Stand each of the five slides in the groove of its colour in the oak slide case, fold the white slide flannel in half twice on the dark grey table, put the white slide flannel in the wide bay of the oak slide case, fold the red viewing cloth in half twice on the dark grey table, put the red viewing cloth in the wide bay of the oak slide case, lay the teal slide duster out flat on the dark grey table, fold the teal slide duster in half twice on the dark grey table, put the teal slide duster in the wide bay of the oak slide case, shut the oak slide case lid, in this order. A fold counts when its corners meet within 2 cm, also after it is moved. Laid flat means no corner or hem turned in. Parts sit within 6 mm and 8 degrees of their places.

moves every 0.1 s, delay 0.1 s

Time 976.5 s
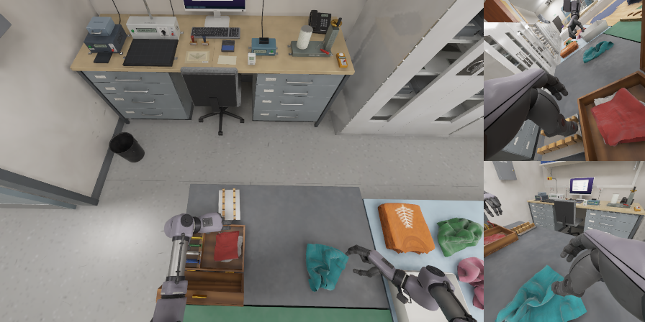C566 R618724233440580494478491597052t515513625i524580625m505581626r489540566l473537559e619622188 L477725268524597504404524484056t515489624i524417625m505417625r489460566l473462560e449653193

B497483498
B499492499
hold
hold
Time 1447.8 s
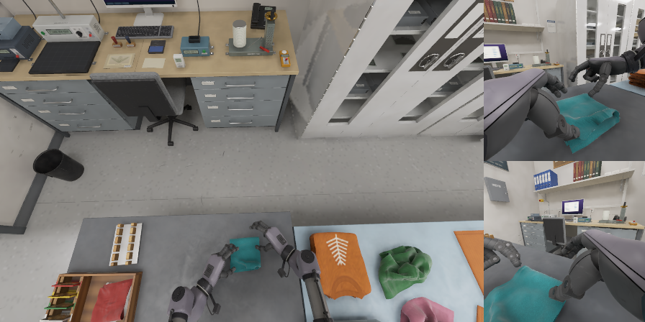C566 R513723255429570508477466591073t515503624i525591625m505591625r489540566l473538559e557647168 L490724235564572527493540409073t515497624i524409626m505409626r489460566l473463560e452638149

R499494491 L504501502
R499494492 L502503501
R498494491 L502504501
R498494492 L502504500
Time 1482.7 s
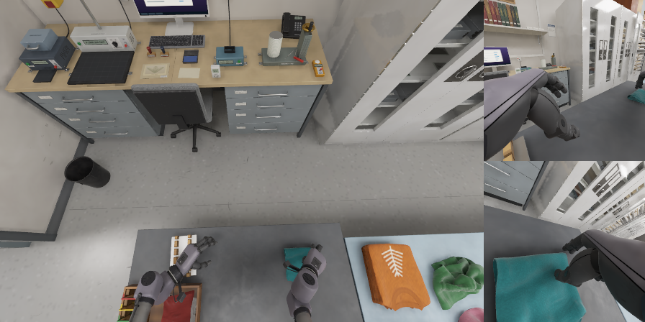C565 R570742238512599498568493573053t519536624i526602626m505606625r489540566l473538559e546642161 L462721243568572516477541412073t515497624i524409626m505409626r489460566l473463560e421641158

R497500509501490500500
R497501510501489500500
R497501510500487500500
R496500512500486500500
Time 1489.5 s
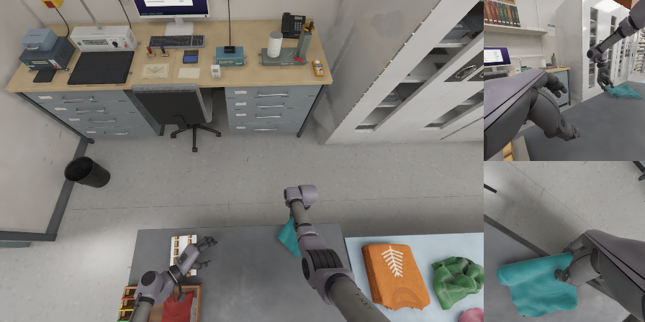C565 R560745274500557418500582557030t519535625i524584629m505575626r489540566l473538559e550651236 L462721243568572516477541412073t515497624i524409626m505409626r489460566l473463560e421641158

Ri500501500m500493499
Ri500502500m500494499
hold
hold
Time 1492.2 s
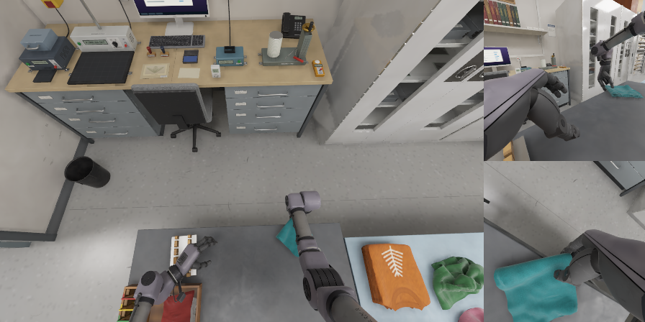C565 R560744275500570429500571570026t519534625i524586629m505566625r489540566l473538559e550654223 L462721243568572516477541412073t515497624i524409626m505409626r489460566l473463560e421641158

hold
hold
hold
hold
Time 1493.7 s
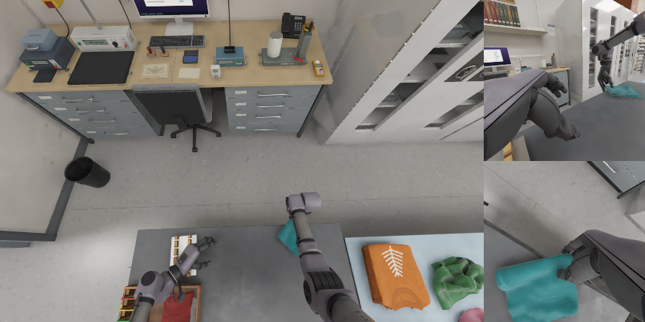C565 R560744275500572430500570572024t515538625i525594628m505560626r489540566l473538559e550655221 L462721243568572516477541412073t515497624i524409626m505409626r489460566l473463560e421641158

Rt500508499i501509497m500494499
Rt500503499m500499500
Rt501509497i501504499m500496498
Rt501512496i500500499m500494498r500500498l500500498
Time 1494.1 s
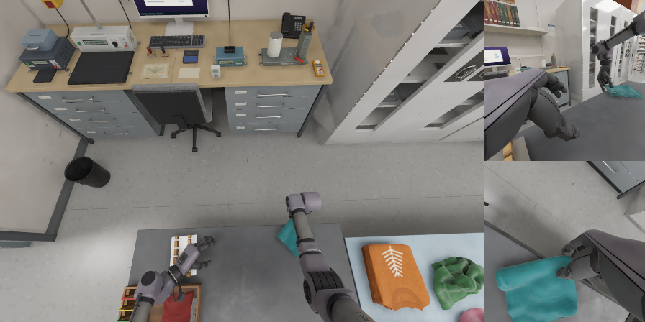C565 R559744275500572430500570572023t515539626i525598627m505556626r489540566l473538559e550655221 L462721243568572516477541412073t515497624i524409626m505409626r489460566l473463560e421641158

Rr500500497
Rr500500497l500500497
Rr500500497
R500501499r500501498l500501498
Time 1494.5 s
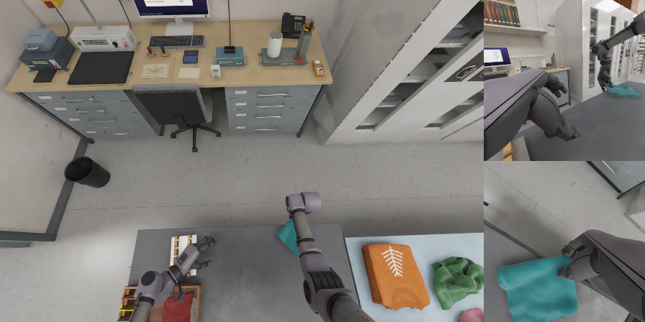C565 R560744276500572430500570572020t515540625i525594628m505555626r489540563l473538557e550655221 L462721243568572516477541412073t515497624i524409626m505409626r489460566l473463560e421641158

hold
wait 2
R500500499
hold
R500500499m500495497
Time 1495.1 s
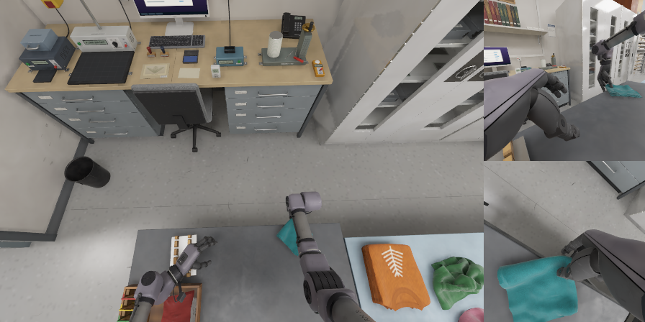C565 R560744276500572430500570572019t515541625i525594628m505555626r488541561l473539555e550655221 L462721243568572516477541412073t515497624i524409626m505409626r489460566l473463560e421641158

hold
R500500499
R500500499
R500500499
R500500499
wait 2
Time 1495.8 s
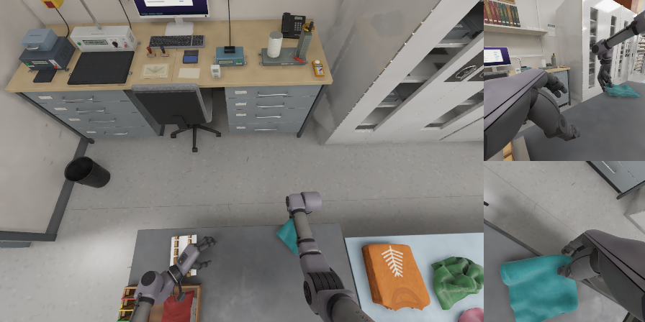C565 R560743275500572430500570572016t516543624i525593628m505556626r488541561l473539555e550655221 L462721243568572516477541412073t515497624i524409626m505409626r489460566l473463560e421641158

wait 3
Ri500503499
Ri500496501
Ri499493501
Ri499493501
Ri499493501
Ri499493501
Ri499493500
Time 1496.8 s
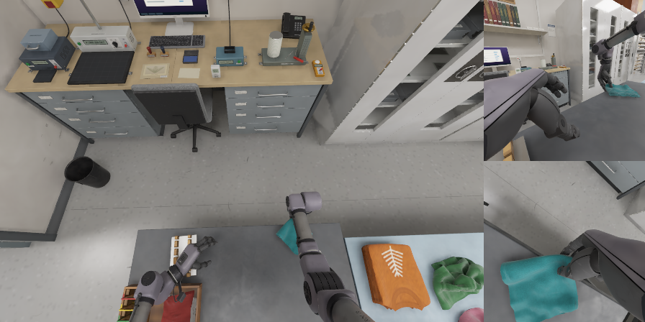C565 R560743275500572430500570572012t516543624i524584629m505556626r488541561l473539555e550655221 L462721243568572516477541412073t515497624i524409626m505409626r489460566l473463560e421641158

Ri499493500
Ri499493500
Ri499493500
Ri499493500
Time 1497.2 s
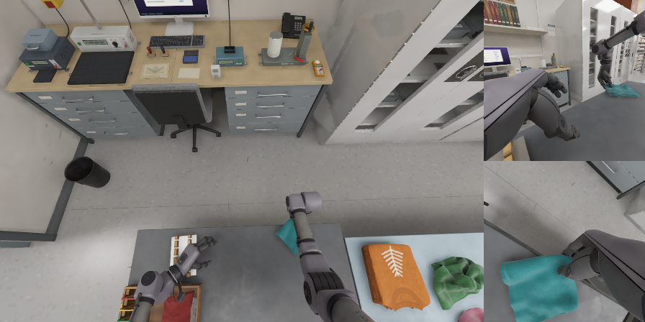C565 R560743275500572430500570572007t516543624i523574629m505556626r488541561l473539555e550655221 L462721243568572516477541412073t515497624i524409626m505409626r489460566l473463560e421641158

Ri499493499
hold
Ri500497500
Ri500495499
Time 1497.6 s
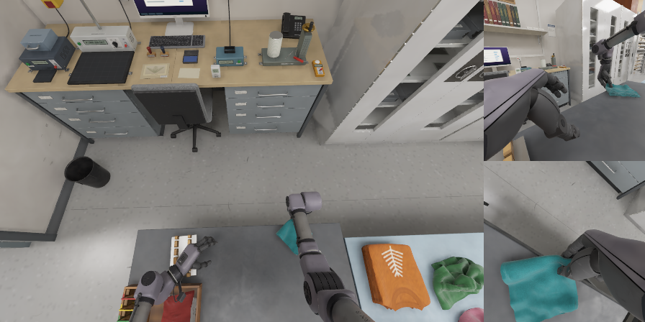C565 R560743275500572430500570572003t516544624i522566629m505556626r488541561l473539555e550655221 L462721243568572516477541412073t515497624i524409626m505409626r489460566l473463560e421641158

Ri500496499
Ri500499500
Ri500497499
Ri500497499
Ri500499500
Ri500496499
Ri500497499
Ri500499500
R500500499i500497499
R500496499501500500500i500497499
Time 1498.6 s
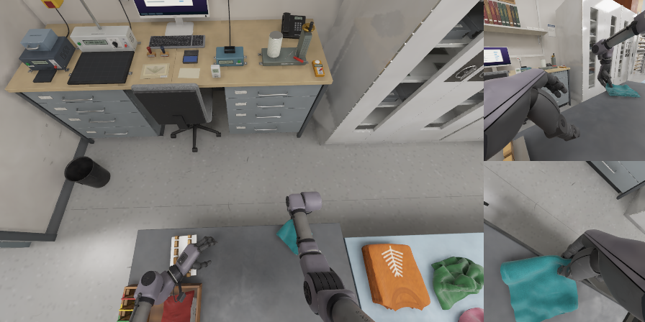C565 R560743275500572430500570572001t516543624i522563628m505556626r488541561l473539555e550655221 L462721243568572516477541412073t515497624i524409626m505409626r489460566l473463560e421641158

R500492498502500500500i500498499
R500490497503500500500i500496499
R500489498503500500500
R500488498503500500500
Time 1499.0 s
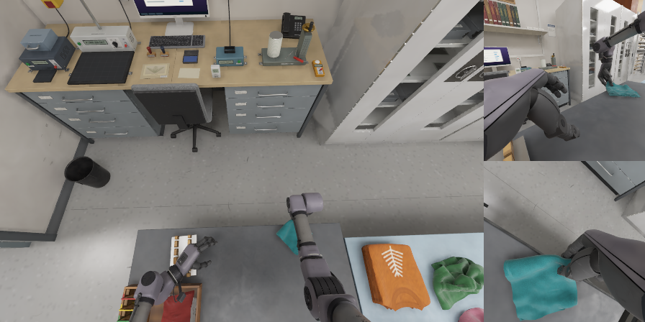C566 R565738275500574432500568574001t516544624i522562627m505556626r488541561l473539555e555653217 L467719243568572515477541412073t515497624i524409626m505409626r489460566l473463560e426639158

R500488498503500500500
R500488496503500500500
R500487496503500500500
R500486495503500500500
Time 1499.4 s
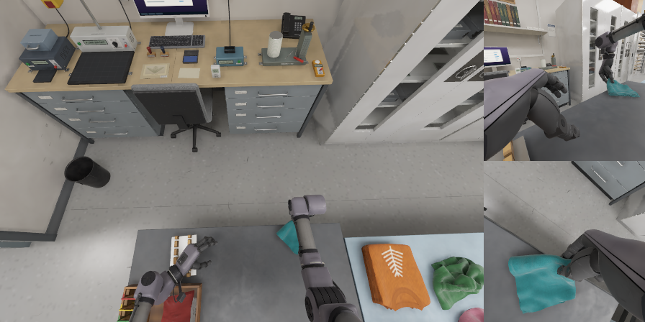C565 R560735274500577436500564577000t516543624i522561627m505556626r488541561l473539555e550656211 L462721243568572516477541412073t515497624i524409626m505409626r489460566l473463560e421641158

R500485494503500500500
R500485493503500500500
R500485493504500500500
R500485492504500500500
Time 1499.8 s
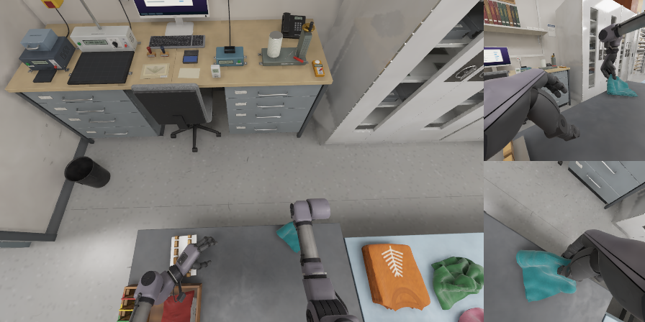C565 R560729271500580440500560580000t516543624i522561627m505556626r488541561l473539555e550656204 L462721243568572516477541412073t515497624i524409626m505409626r489460566l473463560e421641158

R500486492504500500500
R500491494
hold
hold
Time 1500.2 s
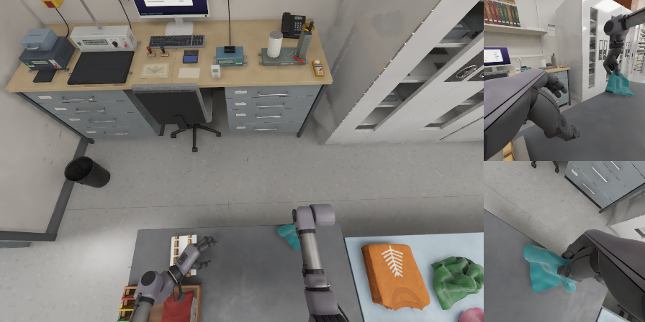C565 R560724269500583445500555583000t516543624i522561627m505556626r488541561l473539555e550655197 L462721243568572515477541412073t515497624i524409626m505409626r489460566l473463560e421641158

hold
hold
R499493496502501500500
R499485491504502500500
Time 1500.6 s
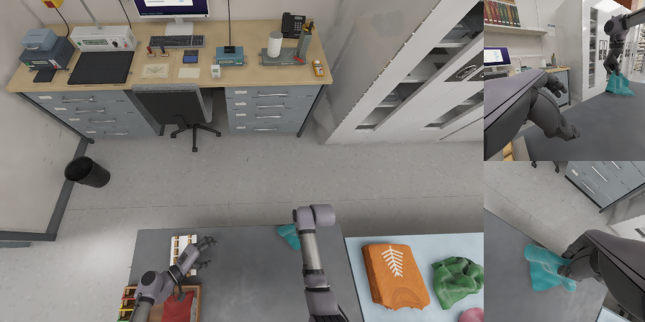C565 R560724269500583444500556583000t516543624i522561627m505556626r488541561l473539555e550655197 L462721243568572516477541412073t515497624i524409626m505409626r489460566l473463560e421641158

R499483487505502500500
R499484488505502500500
R499486488505502500500
R499487487505501500500
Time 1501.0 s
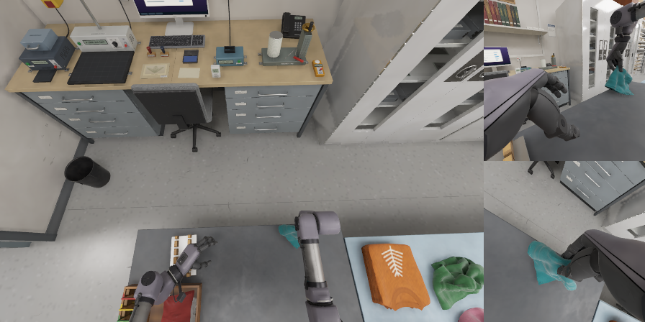C566 R564715264499587451503550587000t516543624i522561627m505556626r488541561l473539555e554652188 L467719243568572515477541412073t515497624i524409626m505409626r489460566l473463560e426639158

R500487486505501499500
R500488486505502499500
R500490486505502500500
R501491485505502500500
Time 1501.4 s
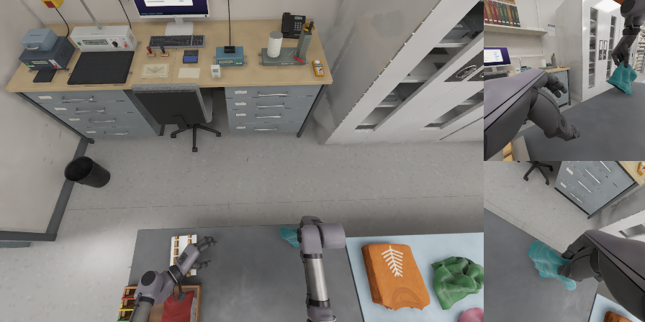C565 R559712259499591458505542590000t516543624i522561627m505556626r488541561l473539555e548651178 L462721243568572516477541412073t515497624i524409626m505409626r489460566l473463560e421641158

R502491483505502500500
R501491483505502500500
R501492483505501500500
R501493482505501500500
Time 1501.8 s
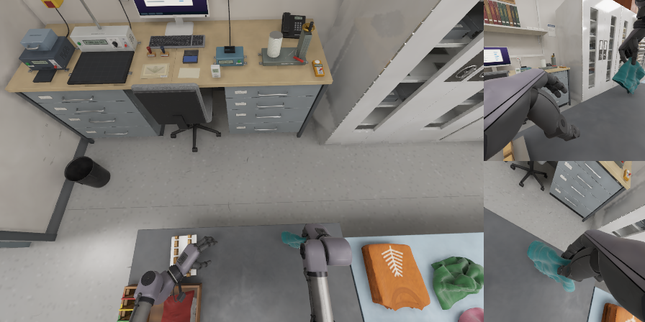C565 R559708252498594465508535593000t516544624i522561627m505556626r488541561l473539555e547646167 L462721243568572515477541412073t515497624i524409626m505409626r489460566l473463560e421641158

R502493481505502500500
R502494481504502500500
R502497485503504500500
R502499490501506500500
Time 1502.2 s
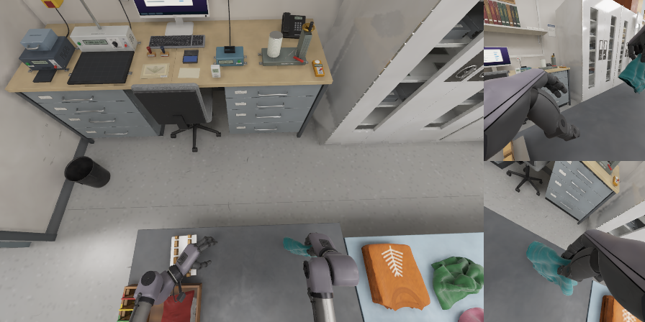C565 R560705246497596471510529595000t516544624i522561627m505556626r488541561l473539555e547640157 L462721243568572515477541412073t515497624i524409626m505409626r489460566l473463560e421641158

R503499492500507500500
R503499491500507500500
R504500488500509500500
R503500488500510500500
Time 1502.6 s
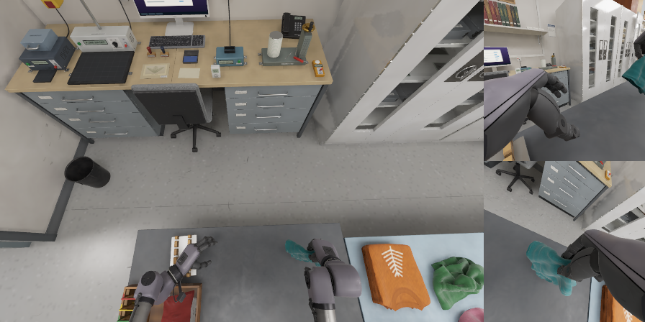C565 R561704240494596473519527594000t516544624i522561627m505556626r488541561l473539555e546636152 L462721243568572516477541412073t515497624i524409626m505409626r489460566l473463560e421641158

R504500488500510500500
R504500487500510500500
R505500486500511499500
R505500486500512500500
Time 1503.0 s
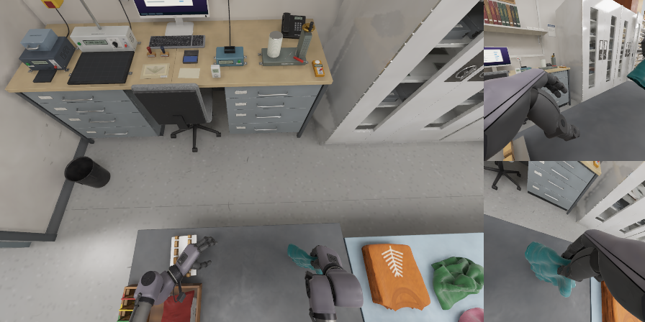C565 R563704235490596474533527590000t516544624i522561627m505556626r488541561l473539555e545632148 L462721243568572516477541412073t515497624i524409626m505409626r489460566l473463560e421641158

R505500486500511500500
R506500486500511500500
R505500486500511500500
R505500486500511500500
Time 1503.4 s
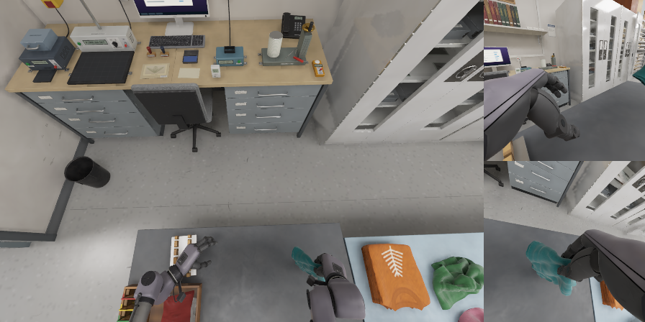C565 R565704229486596477548527583000t516544624i522561627m505556626r488541561l473539555e545628143 L462721243568572516477541412073t515497624i524409626m505409626r489460566l473463560e421641158

R506500487499511500500
R506501487499511500500
R506501488500510499500
R506501488500510500500
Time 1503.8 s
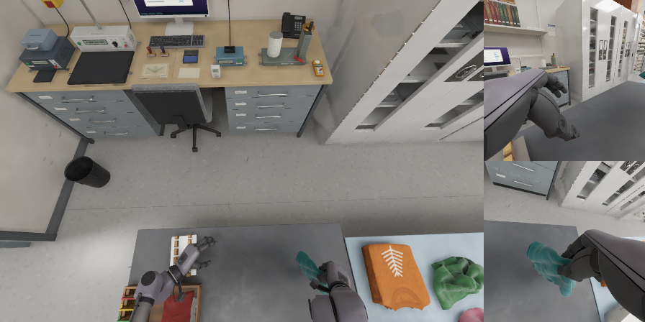C566 R572702223482596479561528574000t516544624i522561627m505556626r488541561l473539555e551622140 L467719243568572515477541412073t515497624i524409626m505409626r489460566l473463560e426639158

R505500489500509500500
R505500491500508500500
R504501492500508500500
R504501493500506500500
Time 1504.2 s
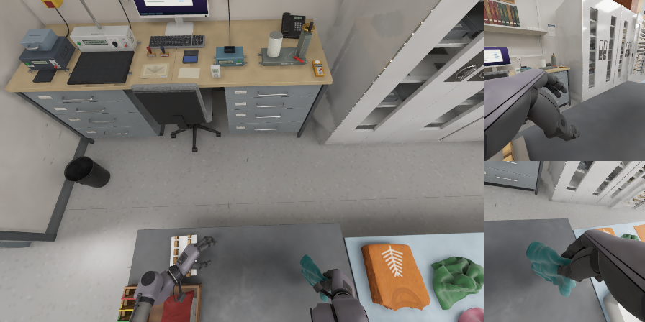C565 R569705219479596481571528565000t516544624i522561627m505556626r488541561l473539555e548620137 L462721243568572516477541412073t515497624i524409626m505409626r489460566l473463560e421641158

R503500495500503500500
hold
hold
hold
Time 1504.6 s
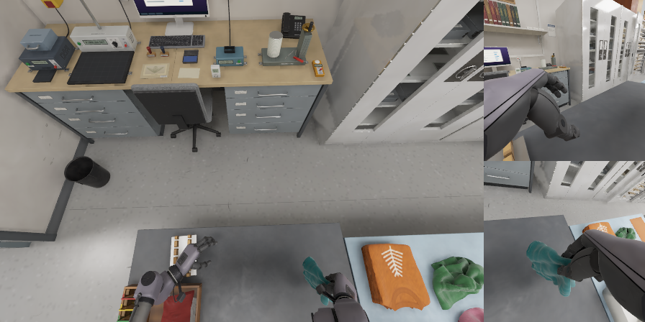C565 R570705217478596483574528561000t516544624i522561627m505556626r488541561l473539555e549619136 L462721243568572516477541412073t515497624i524409626m505409626r489460566l473463560e421641158

hold
hold
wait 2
R500497500e498497500 L500497500e500497500
R500490500e498490500 L500490500e500490500
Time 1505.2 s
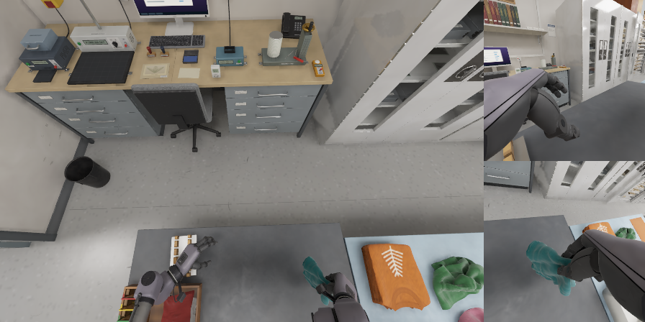C565 R570705217478596483574528561000t516544624i522561627m505556626r488541561l473539555e549619136 L462721243568572516477541412073t515497624i524409626m505409626r489460566l473463560e421641158

R500482500e499483500 L500482500e500482500
R500475500e499478500 L500475500e499477498
R500475500e499478499 L500475500e499477498
R500476500e499478499 L500477499e499478498
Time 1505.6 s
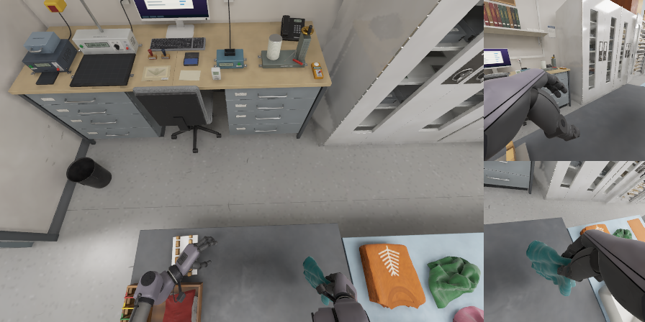C565 R577699220478596483575528560000t516544624i522561627m505556626r488541561l473539555e556614139 L469716247568572515477541412073t515497624i524409626m505409626r489460566l473463560e428636162

R500479500e499480500 L500479500e500480500
R500480500e499480500 L500480500e500480501
R500481500e499480500 L500480500e500480501
R500482500e500481501 L500482500e501481501
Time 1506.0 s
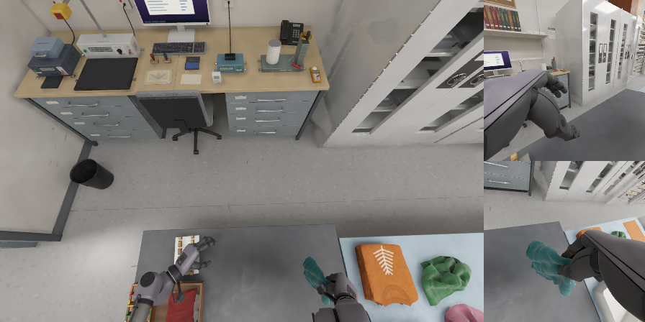C566 R575704217479596483574528561000t516544624i522561627m505556626r488541561l473539555e554620136 L467721243568572516477541412073t515497624i524409626m505409626r489460566l473463560e425642157

R500487500e500483502 L500487500e502483504
hold
hold
R501500500500501500500
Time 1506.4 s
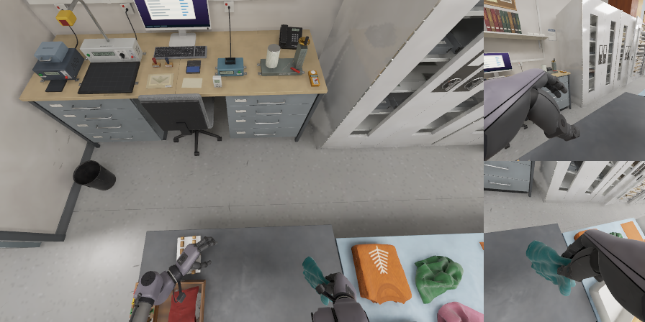C565 R577701219479596483574528561000t516544624i522561627m505556626r488541561l473539555e555615138 L469718246568572515477541412073t515497624i524409626m505409626r489460566l473463560e427637161

L500499500
R500499500
hold
hold
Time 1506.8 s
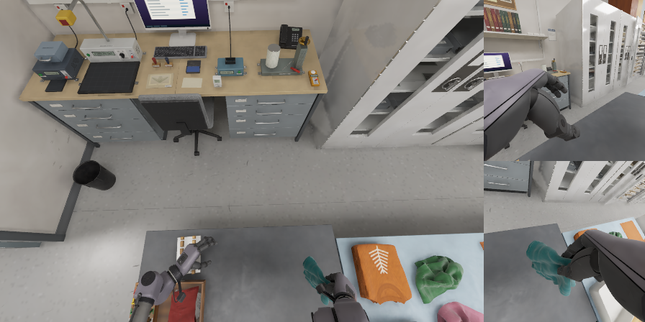C566 R577700218478596483575528560000t516544624i522561627m505556626r488541561l473539555e555615138 L468717245568572515477541412073t515497624i524409626m505409626r489460566l473463560e427637160

hold
B500502500
B498507501
B496514502
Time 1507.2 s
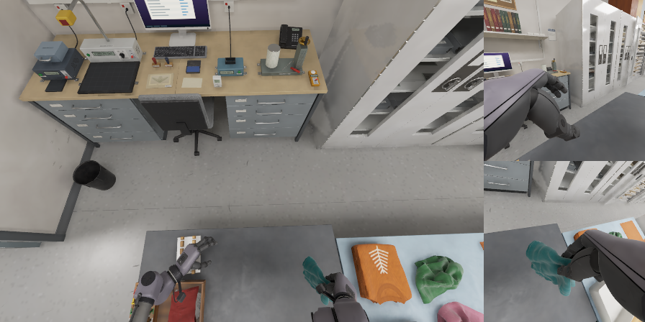C566 R576700218478596483575528560000t516544624i522561627m505556626r488541561l473539555e555615138 L468717245568572515477541412073t515497624i524409626m505409626r489460566l473463560e427637160

B495521503
B493528503
B492534504
B490540505
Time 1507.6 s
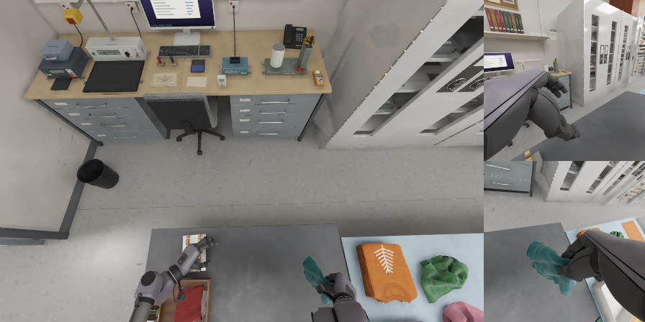C565 R573702218478596483575528560000t516544624i522561627m505556626r488541561l473539555e551616137 L464718244568572516477541412073t515497624i524409626m505409626r489460566l473463560e423638159

B489546506
B487550507
B486556507
B485559508
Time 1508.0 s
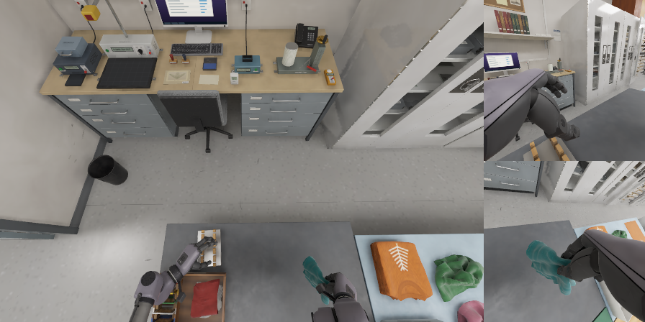C566 R575705215478596483575528560000t516544624i522561627m505556626r488541561l473539555e553620135 L466722242568572515477541412073t515497624i524409626m505409626r489460566l473463560e425642157

B484562508
B483566509
B483569509
B483571509
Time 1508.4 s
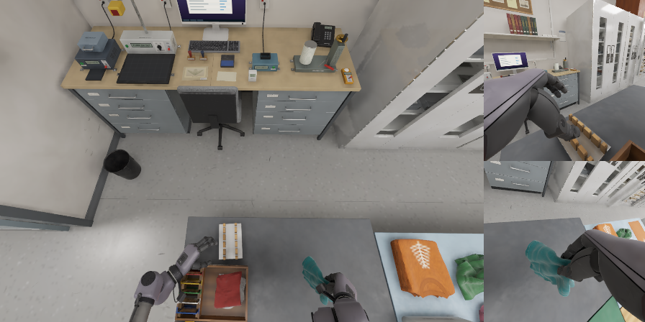C565 R572701219478596483575528560000t516544624i522561627m505556626r488541561l473539555e551615139 L464718246568572516477541412073t515497624i524409626m505409626r489460566l473463560e422637161

B482571509
B482570509
B482570509
B482569509
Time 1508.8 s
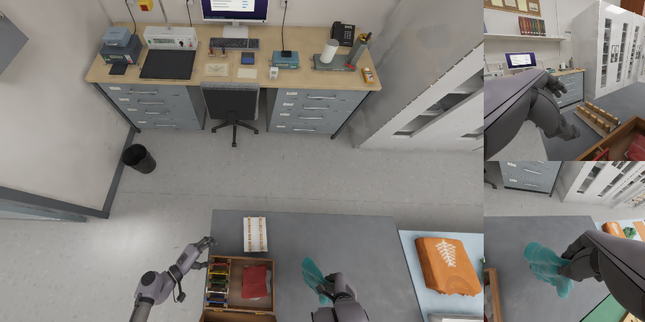C566 R575703216479596482574528561000t516544624i522561627m505556626r488541561l473539555e555618135 L466720241568572516478541411073t515497624i524409626m505409626r489460566l473463560e426639156

B483567509
B484566508
B485561508
B485557507
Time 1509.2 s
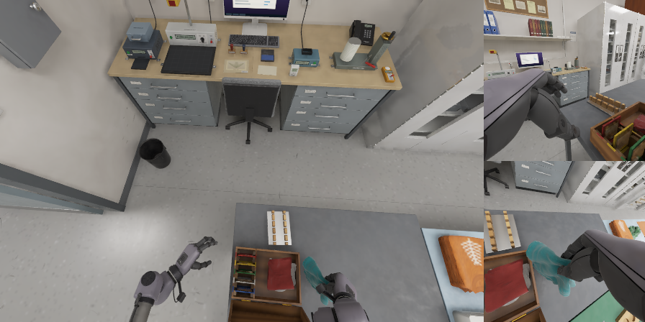C566 R573702215478596483575528560000t516544624i522561627m505556626r488541561l473539555e552617134 L464719242568572516477541412073t515497624i524409626m505409626r489460566l473463560e423639157

B486553507
B488549506
B490543506
B491536505
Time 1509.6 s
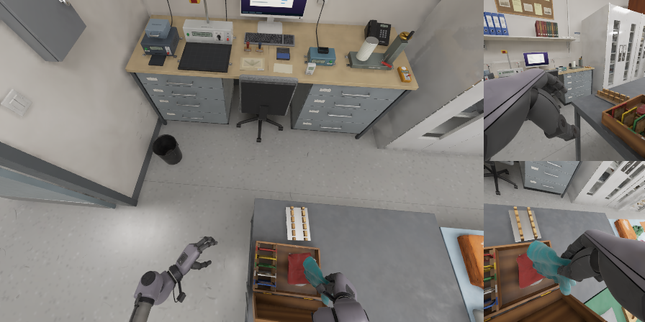C566 R570704213478596483576528559000t516544624i522561627m505556626r488541561l473539555e548618132 L462720241568572515476541412073t515497624i524409626m505409626r489460566l473463560e420640156

B492530504
B494524503
B496518502
B498510501
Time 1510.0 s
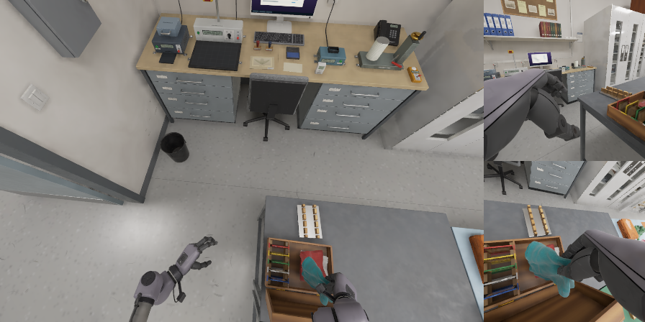C566 R574702216478596483575528560000t516544624i522561627m505556626r488541561l473539555e553616135 L466718243568572515477541412073t515497624i524409626m505409626r489460566l473463560e425638158

hold
hold
hold
hold
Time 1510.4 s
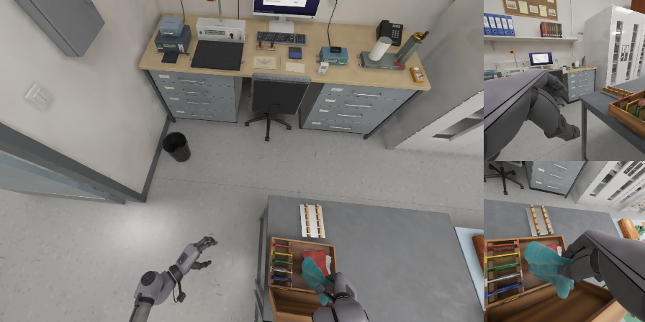C566 R574703218479596483575528561000t516544624i522561627m505556626r488541561l473539555e553617138 L466720244568572516478541412073t515497624i524409626m505409626r489460566l473463560e425639159

hold
hold
hold
hold
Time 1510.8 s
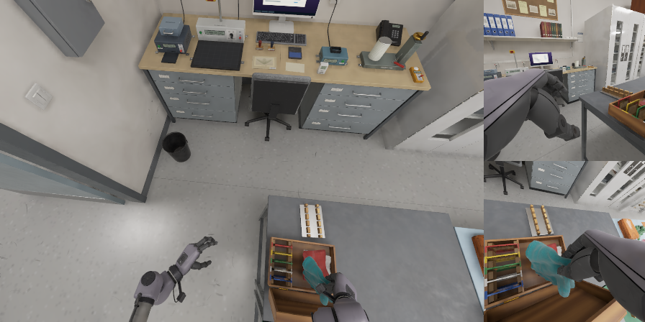C566 R574703218478596483575528561000t516544624i522561627m505556626r488541561l473539555e553617137 L466720244568572516478541411073t515497624i524409626m505409626r489460566l473463560e425639159

hold
hold
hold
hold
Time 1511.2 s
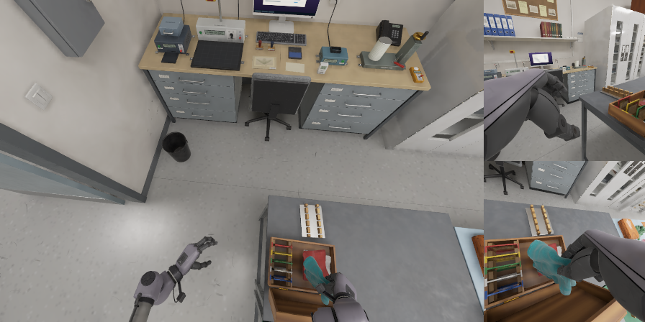C566 R574703218478596483575528561000t516544624i522561627m505556626r488541561l473539555e553617137 L466720244568572516478541411073t515497624i524409626m505409626r489460566l473463560e425639159

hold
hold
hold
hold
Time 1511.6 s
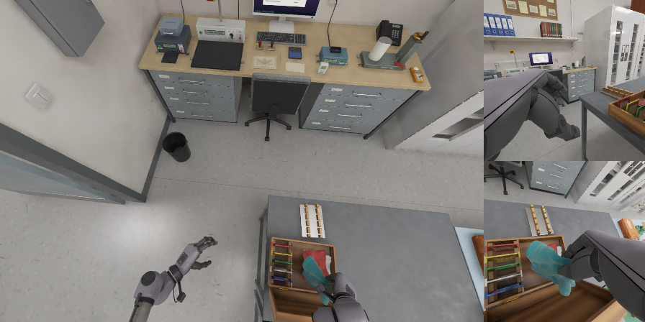C566 R574703218478596483575528561000t516544624i522561627m505556626r488541561l473539555e553617137 L466720244568572516478541411073t515497624i524409626m505409626r489460566l473463560e425639159

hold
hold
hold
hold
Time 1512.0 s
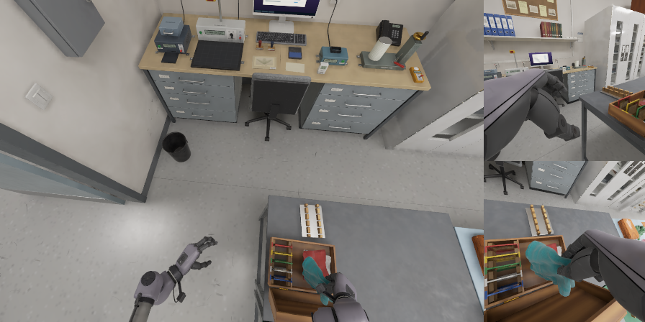C566 R574703218478596483575528561000t516544624i522561627m505556626r488541561l473539555e553617137 L466720244568572516478541411073t515497624i524409626m505409626r489460566l473463560e425639159

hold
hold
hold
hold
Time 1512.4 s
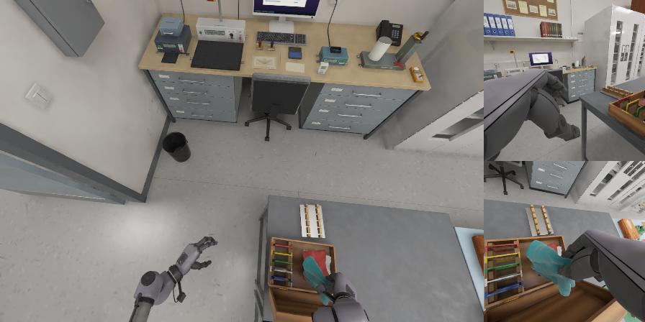C566 R574703218478596483575528561000t516544624i522561627m505556626r488541561l473539555e553617137 L466720244568572516478541411073t515497624i524409626m505409626r489460566l473463560e425639159

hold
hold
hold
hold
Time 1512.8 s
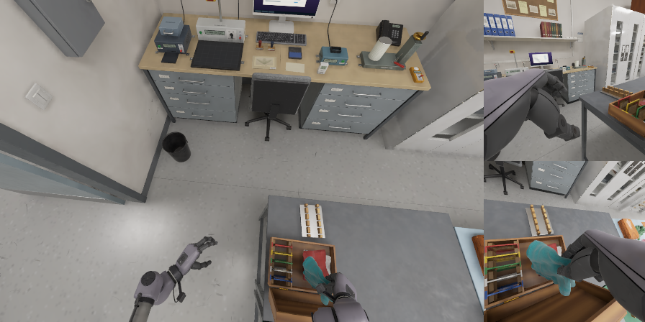C566 R574703218478596483575528561000t516544624i522561627m505556626r488541561l473539555e553617137 L466720244568572516478541411073t515497624i524409626m505409626r489460566l473463560e425639159

R500506501499500501500
R500512501498500502500
R501514501498500503500
R501514501498500503500
